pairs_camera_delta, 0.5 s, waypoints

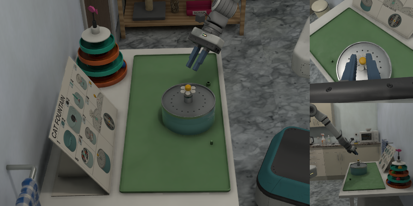R 128 -126 1740, -47 88 4, -72 -41 56, 17. Camera 1241, -5 -77 -64

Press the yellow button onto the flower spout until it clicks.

position x=+30 y=-50 z=+3 rotation rx=+0.1 ry=+0.3 rz=-0.3 grip=+53
